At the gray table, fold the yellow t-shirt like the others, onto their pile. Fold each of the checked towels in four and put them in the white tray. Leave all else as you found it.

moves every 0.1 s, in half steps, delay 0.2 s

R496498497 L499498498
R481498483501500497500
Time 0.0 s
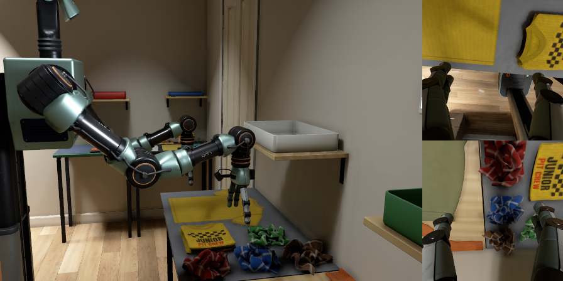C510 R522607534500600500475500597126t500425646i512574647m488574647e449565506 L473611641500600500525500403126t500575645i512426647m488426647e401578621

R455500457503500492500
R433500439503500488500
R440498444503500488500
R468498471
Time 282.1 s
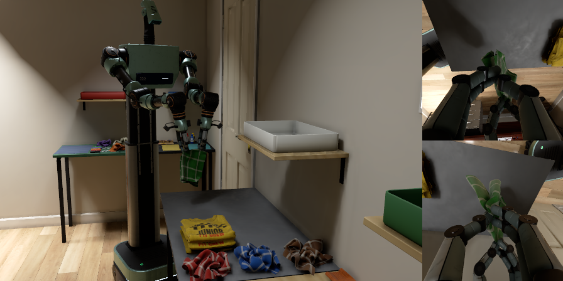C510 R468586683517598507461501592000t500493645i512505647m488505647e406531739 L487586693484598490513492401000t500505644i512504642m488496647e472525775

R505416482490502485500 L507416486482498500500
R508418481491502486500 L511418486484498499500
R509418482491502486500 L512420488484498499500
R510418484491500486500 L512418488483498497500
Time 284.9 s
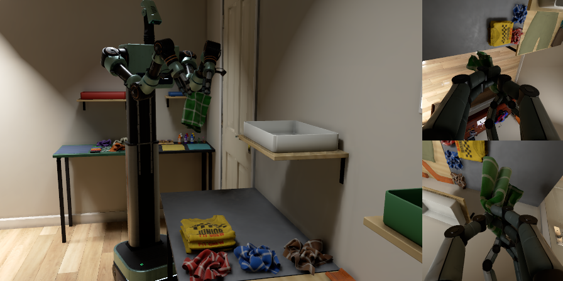C510 R473521672548586483470534589000t500493645i512505647m488505647e409521733 L492521684490586450515452414000t500505644i512504642m488496647e472518771

hold
hold
hold
hold
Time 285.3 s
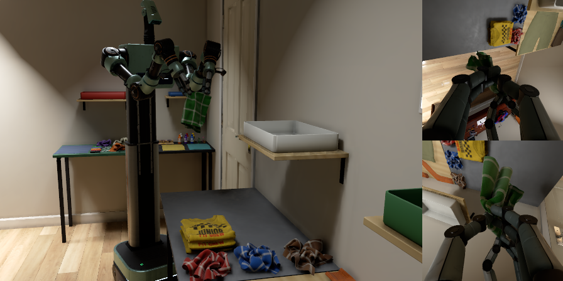C510 R473521672548586483470534589000t500493645i512505647m488505647e409521733 L492521684490586450515452414000t500505644i512504642m488496647e472518771

hold
hold
hold
B500499501
B500495504
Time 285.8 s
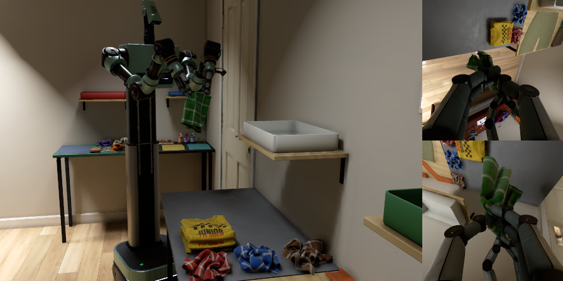C510 R473521672548586483470534589000t500493645i512505647m488505647e409521733 L492521684490586450515452414000t500505644i512504642m488496647e472518771

B501488509
B502480516
B503472522
L492498497 B504465528
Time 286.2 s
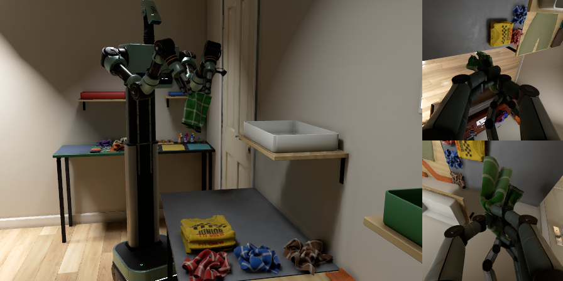C510 R474521673548586483469535589000t500493645i512505647m488505647e409521732 L493521684490586450516452414000t500505644i512504642m488496647e471518771

B505458533
B506451538
B507445543
B507441548
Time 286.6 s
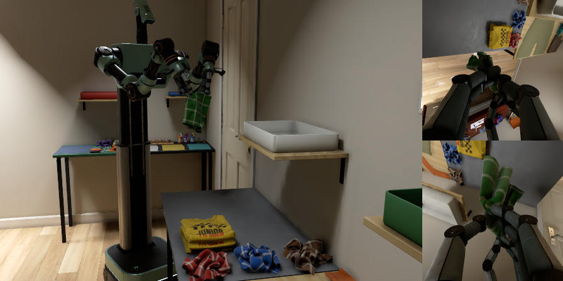C510 R474521670549586487462534586000t500493645i512505647m488505647e405521724 L492521683494586450523452415000t500505644i512504642m488496647e464518768

B508437551
B509433554
B510430556
B510428557
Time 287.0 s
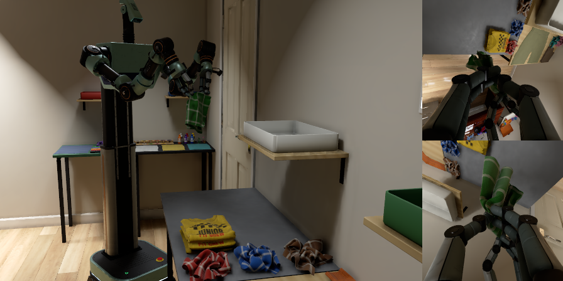C510 R475521666550586494451534580000t500493645i512505647m488505647e400521710 L492521681501586449534452419000t500505644i512504642m488496647e452518761

B510426559
B511425560
B511426560
B510429557
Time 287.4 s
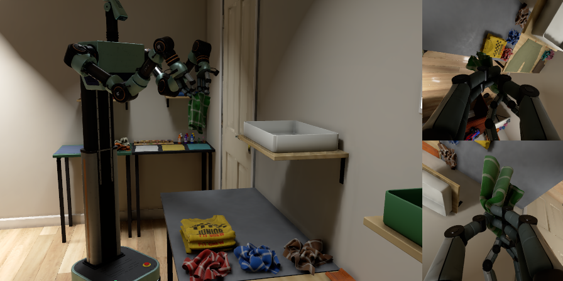C510 R478521660551586502438534571000t500493645i512505647m488505647e396521692 L492521678509586450547452426000t500505644i512504642m488496647e440518751

B509430556
B509433554
B508437551
B508440548
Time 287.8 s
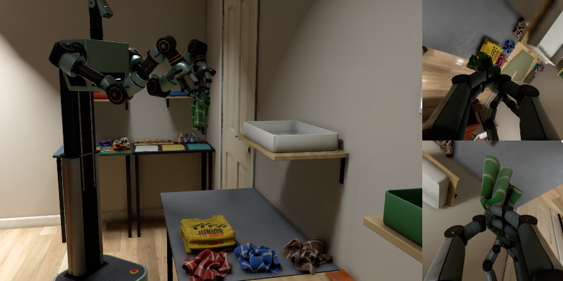C510 R481521656550586511427534559000t500493645i512505647m488505647e396521673 L492521676518586452559452435000t500505644i512504642m488496648e428518739

B507444544
B506450540
B505458534
B504464529
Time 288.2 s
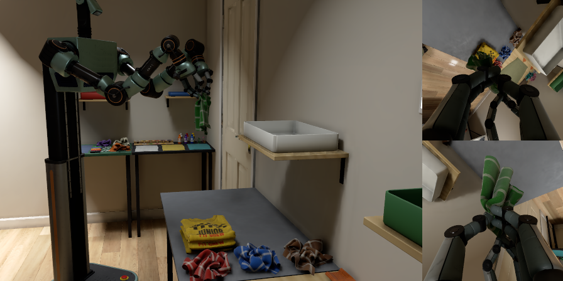C510 R485521653548586518419534548000t500493645i512505647m488505647e398521657 L492521674524586455568452444000t500505644i512504642m488496648e421518727

B503471523
B502479517
B501486511
B501493505
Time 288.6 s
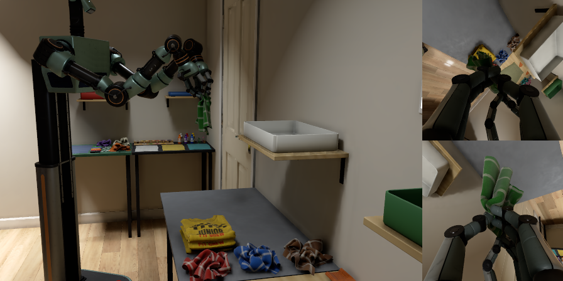C510 R487521650546586522416534541000t500493645i512505647m488505647e400521648 L493521672528586458572452450000t500505644i512504642m488496648e417518720

B501496502
B502491502
B503482505
Lt500478487 B505473507
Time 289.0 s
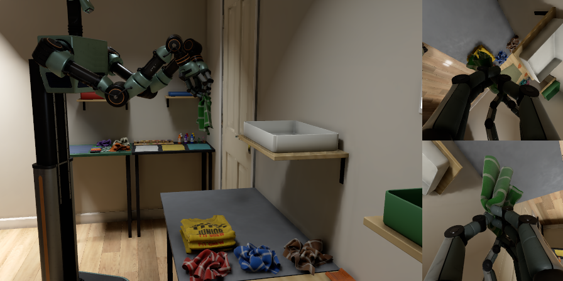C510 R488521650545586523415534539000t500493645i512505647m488505647e401521646 L493521672529586458573452452000t500505644i512504642m488496648e416518717

B506466509
B508459510
B509453512
B511446514
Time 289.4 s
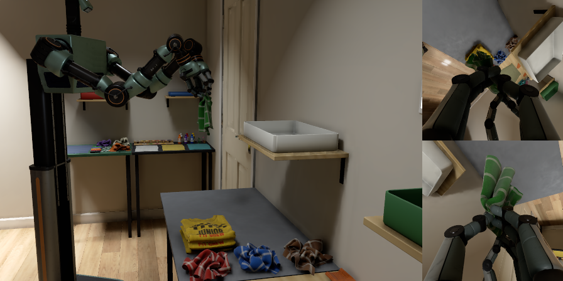C510 R489521645545586523414535538000t500493645i512505647m488505647e401521637 L494521667530586458574452453000t500504644i512504642m488496648e415518709

B512442515
B513437516
B513435517
B514431518
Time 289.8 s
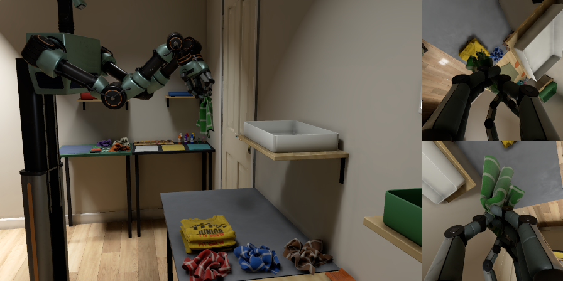C510 R491521628544586525413535534000t500493645i512505647m488505647e404521618 L495521650531586460576452456000t500504644i512504642m488496648e415518690

B515428518
B515426519
B514427519
B515426519
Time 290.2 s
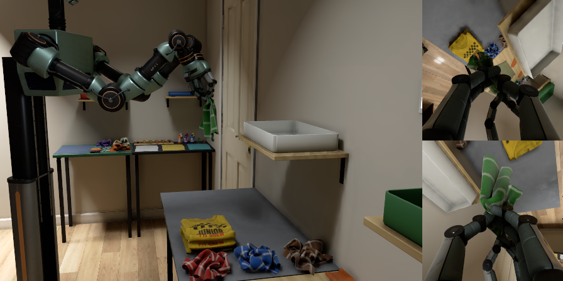C510 R494521607543586527411535530000t500493645i512505647m488505647e408521593 L497521630533586461578452460000t500504644i512504642m488496648e415518666

B515427518
B514430518
B513433517
B513437516
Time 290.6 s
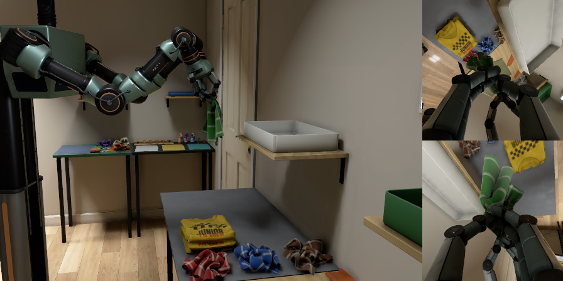C510 R499521585541586530410534525000t500493645i512505647m488505647e413521567 L501521607535586464580452464000t500504644i512504642m488496648e417518640

B512441515
B511446514
B509454512
B508461510
